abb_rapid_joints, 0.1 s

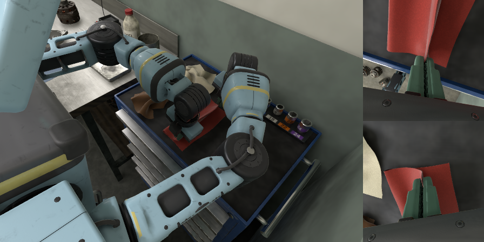R joints 93 15 -76 58 84 -83 40, 613 -86 190, 6 24 -97, 2 -97 -24, 3. L joints 106 -10 -98 78 94 -96 87, 391 -87 188, 0 24 -97, -1 -97 -24, 2. Torso joints 496. Base. Camera 117 -381 761, 44 45 -78, 73 -69 1
T_ROB_R: MoveAbsJ [93.3,15.4,-75.6,57.8,84.1,-83.2,39.8], vmax, fine, tool0;
T_ROB_R: g_MoveTo 2.5;
T_ROB_L: MoveAbsJ [105.7,-9.8,-98.4,78.0,93.7,-95.8,86.5], vmax, fine, tool0;
T_ROB_L: g_MoveTo 2.4;
Set_torso [495.8];
Set_base [0.0,0.0,0.0];

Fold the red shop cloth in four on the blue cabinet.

T_ROB_R: MoveAbsJ [91.4,17.1,-75.0,57.9,84.6,-81.8,38.0], vmax, fine, tool0;
T_ROB_R: g_MoveTo 2.7;
T_ROB_L: MoveAbsJ [104.9,-13.0,-100.5,74.0,93.6,-95.2,85.7], vmax, fine, tool0;
T_ROB_L: g_MoveTo 0.0;
